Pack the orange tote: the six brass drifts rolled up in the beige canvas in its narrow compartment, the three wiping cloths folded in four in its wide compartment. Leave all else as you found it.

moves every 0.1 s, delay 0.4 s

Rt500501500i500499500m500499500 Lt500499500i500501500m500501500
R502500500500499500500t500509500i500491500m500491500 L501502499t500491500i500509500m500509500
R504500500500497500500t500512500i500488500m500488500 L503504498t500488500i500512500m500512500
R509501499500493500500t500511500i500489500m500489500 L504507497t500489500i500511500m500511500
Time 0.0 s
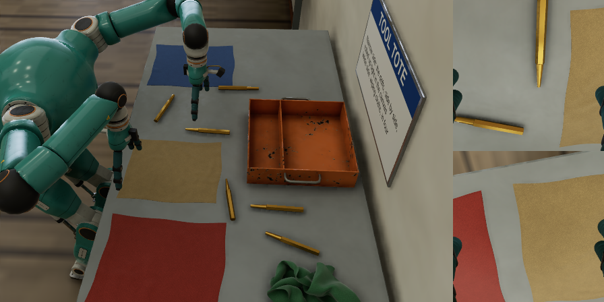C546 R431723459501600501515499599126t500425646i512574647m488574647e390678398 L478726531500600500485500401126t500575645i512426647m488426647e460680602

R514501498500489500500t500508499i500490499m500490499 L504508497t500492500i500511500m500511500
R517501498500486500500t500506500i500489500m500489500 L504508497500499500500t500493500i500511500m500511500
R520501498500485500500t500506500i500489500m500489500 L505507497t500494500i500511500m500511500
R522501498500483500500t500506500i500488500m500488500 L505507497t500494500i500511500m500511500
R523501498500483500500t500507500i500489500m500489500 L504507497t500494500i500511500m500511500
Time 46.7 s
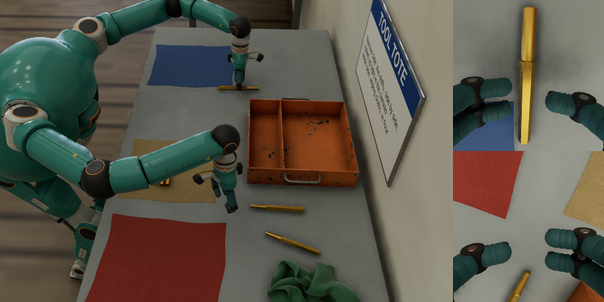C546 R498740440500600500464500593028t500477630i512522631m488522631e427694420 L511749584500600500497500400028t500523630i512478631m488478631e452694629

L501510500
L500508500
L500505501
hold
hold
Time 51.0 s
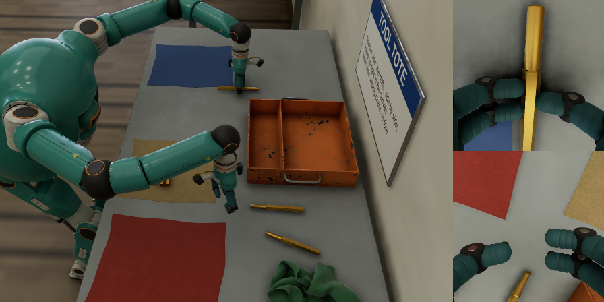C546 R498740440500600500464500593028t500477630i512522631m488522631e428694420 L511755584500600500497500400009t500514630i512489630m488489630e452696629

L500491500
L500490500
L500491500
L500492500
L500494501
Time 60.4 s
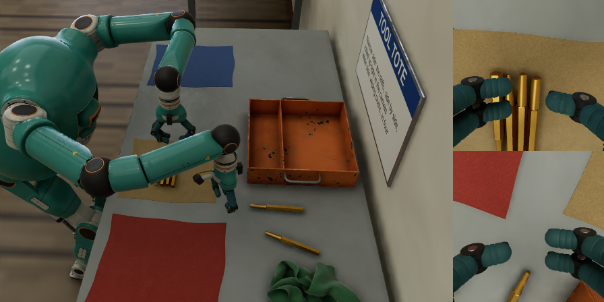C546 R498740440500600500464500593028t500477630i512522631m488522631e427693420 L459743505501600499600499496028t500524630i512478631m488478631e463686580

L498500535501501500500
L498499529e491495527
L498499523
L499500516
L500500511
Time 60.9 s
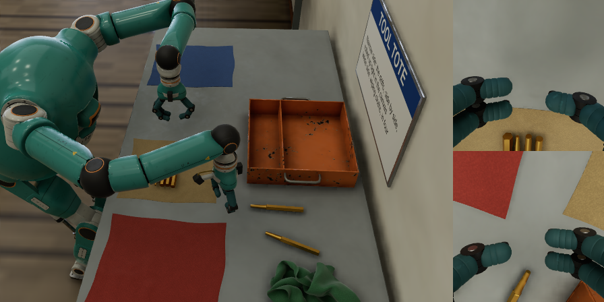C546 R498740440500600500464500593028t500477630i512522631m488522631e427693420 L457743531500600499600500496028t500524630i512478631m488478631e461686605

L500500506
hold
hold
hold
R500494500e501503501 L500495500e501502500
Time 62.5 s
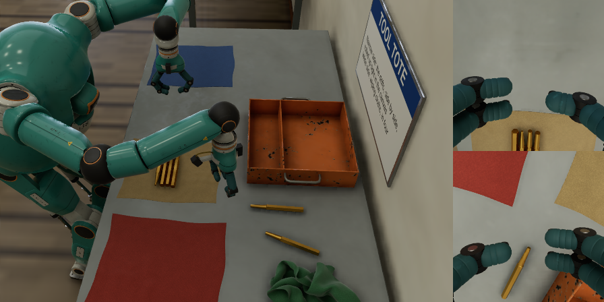C546 R498722440502600500464501593028t500477630i512522631m488522631e428685424 L456725542501600500600499495028t500524630i512478631m488478631e455677616

R500505500e500498510 L500501500500500502500e496500500
R500507500500500501500e501505504 L500505500e500506500
hold
hold
L499497500
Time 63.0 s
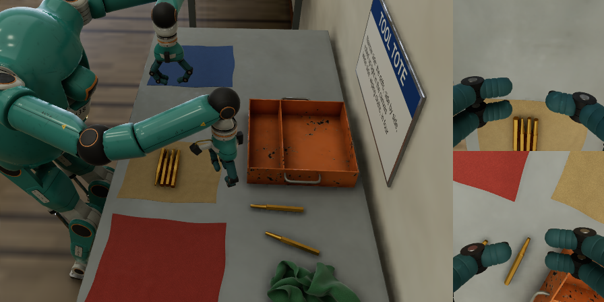C546 R498713440501600500464501593028t500477630i512522631m488522631e427676431 L457716542501600500600499495028t500524630i512478631m488478631e451669616

B501499500
B505496502
B512490504
B520483507
B527477509
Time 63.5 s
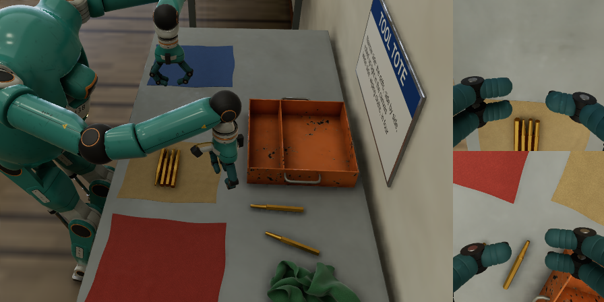C546 R498715440500600500464500593028t500477630i512522631m488522631e427677432 L456718542500600500600500495028t500524630i512478631m488478631e451670616

B533472511
B537468512
B540466513
B541466514
B540466514
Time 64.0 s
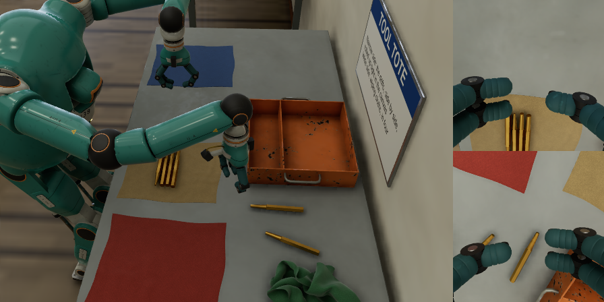C546 R505715437500600500463500593028t500477630i512522631m488522631e435677425 L461717538500600500600500496028t500524630i512478631m488478631e456670610

B538468513
B534471512
B530475510
B524480508
B516486506
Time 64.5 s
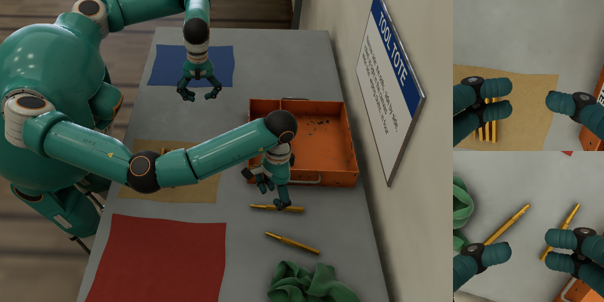C546 R530715422500600500458500591028t500477630i512522631m488522631e459677409 L481718521500600500600500502028t500524630i512478631m488478631e471670595

B508493503
hold
hold
hold
hold
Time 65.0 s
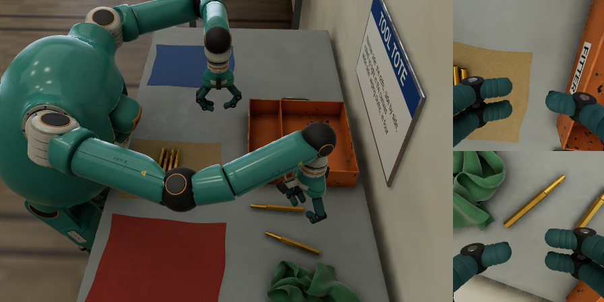C546 R547716414500600500455500589028t500477630i512522631m488522631e476677398 L494718511499600500600501505028t500524630i512478631m488478631e481670584

hold
R500502500500502500500
R500504501500504500500
R500508501500507500500
R499511500500510500500
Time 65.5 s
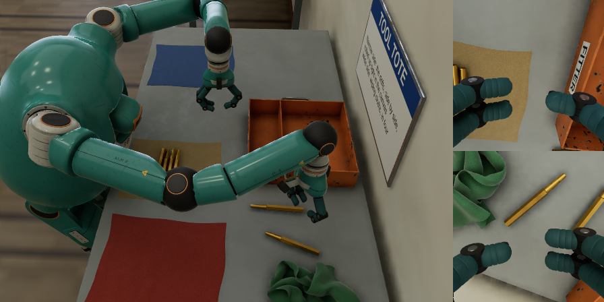C546 R547715414500600500454500589028t500477630i512522631m488522631e477677398 L494718511500600500600500505028t500524630i512478631m488478631e482670584

R499514500500513500500
R499515501500515500500
R499516501500516500500
R500516501500516500500
R500517501500516500500
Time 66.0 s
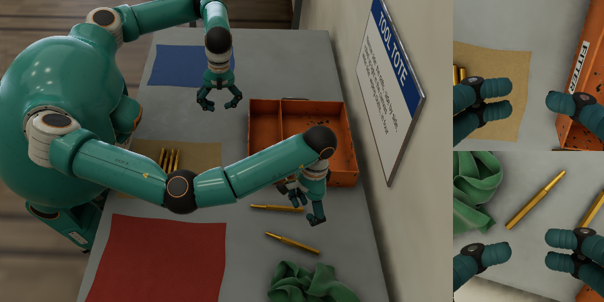C546 R547718414500600500464500593028t500477630i512522631m488522631e476679398 L494718511500600500600500505028t500524630i512478631m488478631e482670584

R499517501500516500500
R499517500500516500500
R499517500500516500500
R499517500500516500500
R499517501500516500500
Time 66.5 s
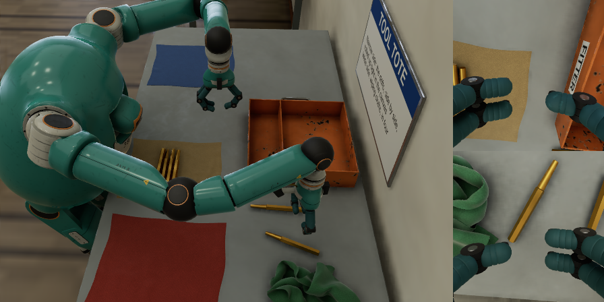C546 R546727414500600500492500600028t500477630i512522631m488522631e476685397 L494718511500600500600500505028t500524630i512478631m488478631e482670584

R500516501500515499500
R500517501499514500500
R499517500500512500500
R499516500500509500500
R500515500500506500500
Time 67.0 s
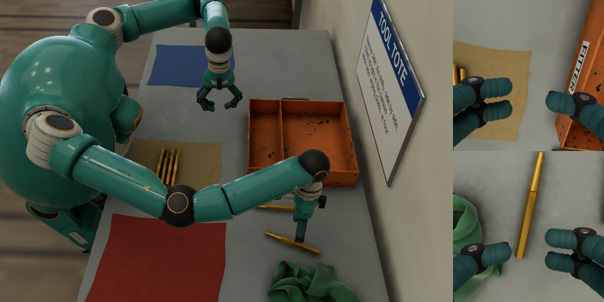C546 R546736415500600500522500598028t500477630i512522631m488522631e474690397 L494717511500600500600500505028t500524630i512478631m488478631e482670584

R500515500500503500500
R499513500
R500509500
R500504500
R500502500
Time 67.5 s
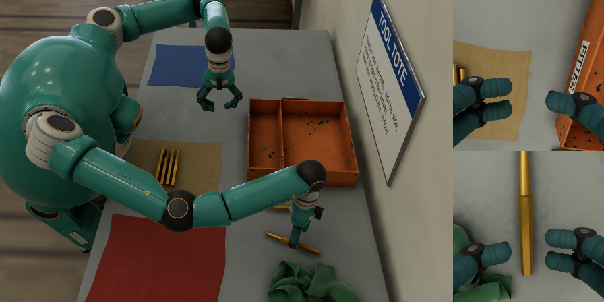C546 R546745415500600500541500591028t500477630i512522631m488522631e474695398 L494717511500600500600500505028t500524630i512478631m488478631e482670584

R500500500500501500500
hold
hold
R500504499
R501508499
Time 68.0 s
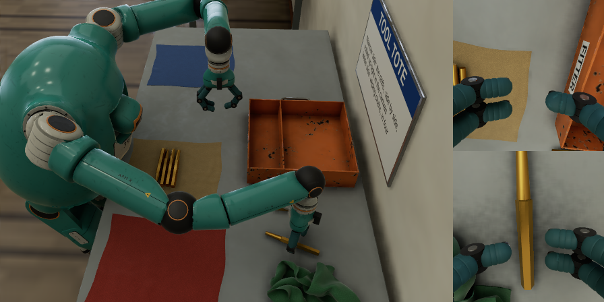C546 R546749415500600500541500591028t500477630i512522631m488522631e473697398 L494717511500600500600500505028t500524630i512478631m488478631e482670584

R501510498
R501510498
R501510498500501500500
R501509499
hold
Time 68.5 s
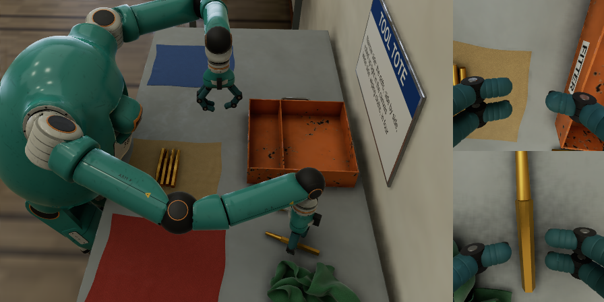C546 R546751415500600500542500591028t500477630i512522631m488522631e473698399 L494717511500600500600500505028t500524630i512478631m488478631e482670584

hold
hold
R500501500
R500502500
hold
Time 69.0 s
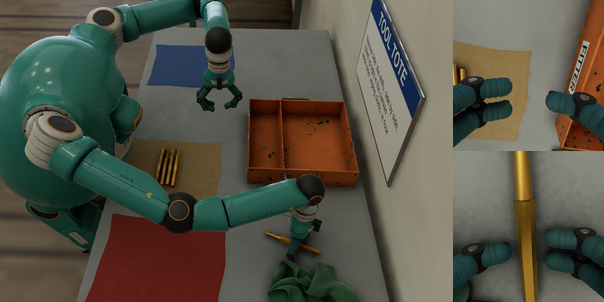C546 R546755414500600500543500590028t500477630i512522631m488522630e473699400 L494717511500600500600500505028t500524630i512478631m488478631e482670584

hold
Rt500507500i500495500m500495500
hold
Ri500495500
Rt500503500i500495500m500495500
Rt500497500i500495500
Ri500495500m500496500
Ri500495500m500496500
Ri500501500m500496500
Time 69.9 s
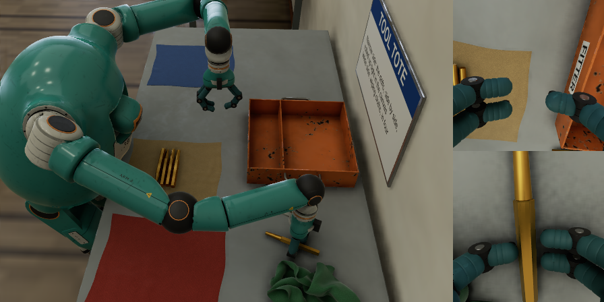C546 R546755414500600500543500590018t500483629i512517630m488517630e473699400 L494718511500600500600500505028t500524630i512478631m488478631e482670584

Rm500496500
Rt500501500i500500501m500501500
Rt500504499i500497499m500499499
Rt500507497i500494498m500497498
Rt500509496i500494497m500494497
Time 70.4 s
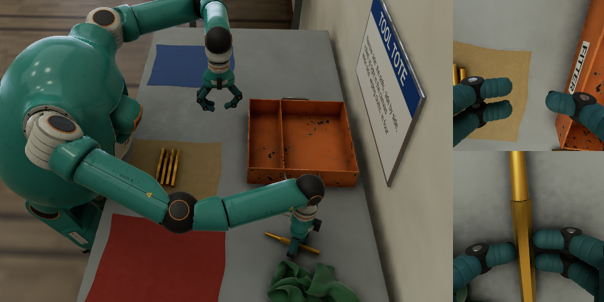C546 R547755414500600500543500590014t500480629i512512630m488512630e473699400 L494718511500600500600500505028t500524630i512478631m488478631e482670584

hold
Ri500494498m500494498
Rt500507497
hold
hold
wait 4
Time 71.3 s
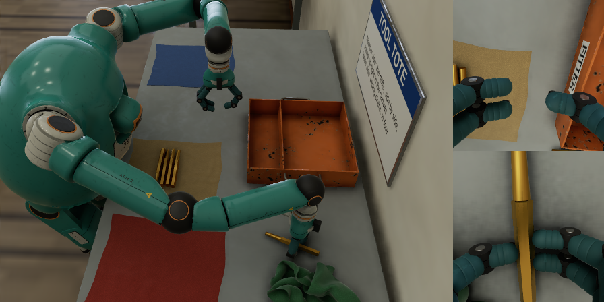C546 R546755414500600500543500590011t500483629i512511630m488511630e473699400 L494717511500600500600500505028t500524630i512478631m488478631e482670584

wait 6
R500500500
hold
hold
R500499500
R500498500
hold
R500497500t500508497i500493497m500493497
R500497500
R501496500
R500496500
R500495501
R500494500
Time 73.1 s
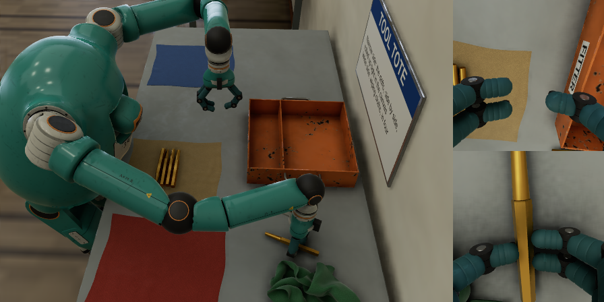C546 R546754414500600500543500590009t500484629i512510631m488510630e473699399 L494717511500600500600500505028t500524630i512478631m488478631e482670584

R500493500
R500491500
R500491500
R500491500
R500491500
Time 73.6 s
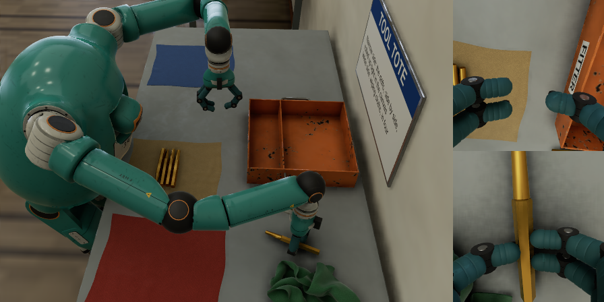C546 R546752414500600500543500590008t500484630i512510630m488510630e473698399 L494717511500600500600500505028t500524630i512478631m488478631e482670584

R500490500
R500490500
R500491500
R500494500
hold
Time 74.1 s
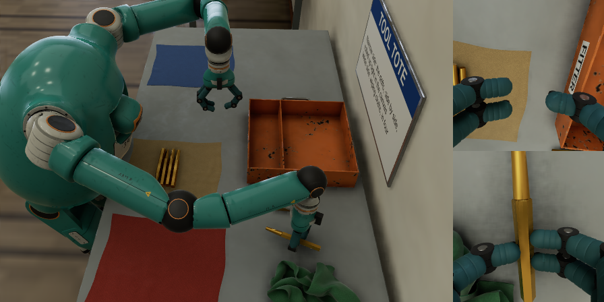C546 R546748414500600500543500590008t500484630i512510630m488510630e474696399 L494717511500600500600500505028t500524630i512478631m488478631e482670584

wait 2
R498499501500501500500
R495499503500502500500
R492500504500502500500
R489500505500503500500
R486499506500505500500e492505488
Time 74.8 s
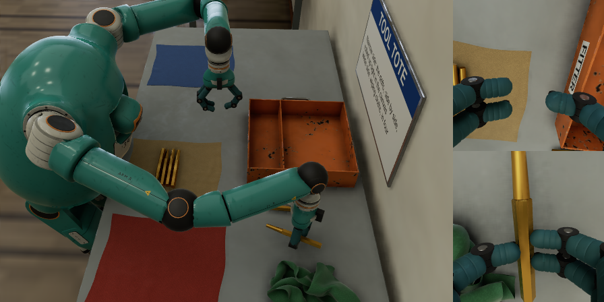C546 R546744414500600500543500590008t500484630i512510630m488510630e474695398 L494717511500600500600500505028t500524630i512478631m488478631e482670584

R484499507500505500500e492505488
R482499509500506500500e491507489
R479500510500507500500e490508488
R477499511500508500500e490503485
R475499512500508501500e490501484
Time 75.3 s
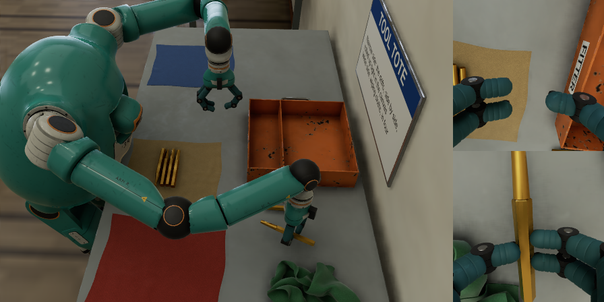C546 R542744416500600500548500588008t500484630i512510630m488510630e471698394 L494717511500600500600500505028t500524630i512478631m488478631e482670584

R472499514500509501500e490497484
R470499515500510501500e490493483
R470498515500510500500e490491484
R468500515500510500500e490498487
R469499515501511500500e491500490
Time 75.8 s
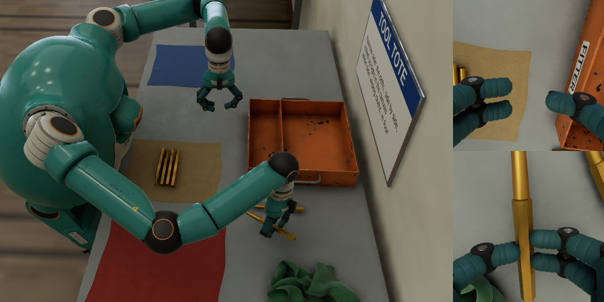C546 R532744421501600500558500582008t500484630i512510630m488510630e466700387 L494718511500600500600500505028t500524630i512478631m488478631e482670584

R469499515501511501500e493496490
R469498515500510501500e494496492
R469499515500510501500e495501495
R470499516500510500500e496501496
R471500518500510500500e500495497
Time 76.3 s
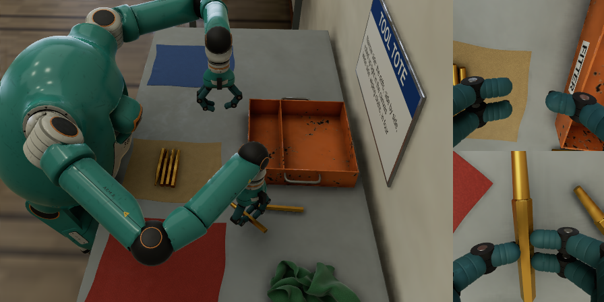C546 R514744430501600500573500568008t500484630i512510630m488510630e460698379 L494718511500600500600500505028t500524630i512478631m488478631e482670584

R474499521500511500500e504496502
R476499524500511501500e506501507
R477499526501510501500e509498510
R477499527500510500500e511497511
R477500526500511500500e512502514
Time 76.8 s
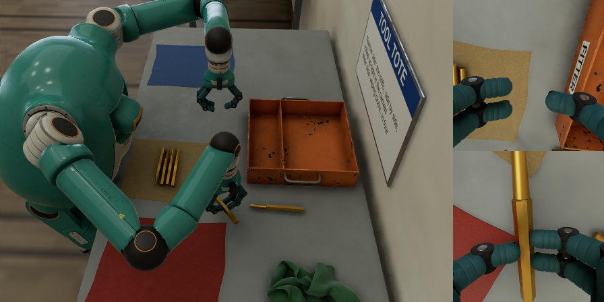C546 R497744439501600500585500553008t500484630i512510631m488510630e458697376 L494718511500600500600500505028t500524630i512478631m488478631e482670584

R478499526500511500500e513500516
R479500525500510501500e514496516
R479499525500510500500e513499518
R479500525501510500500e512502519
R481499523501509500500e513495519
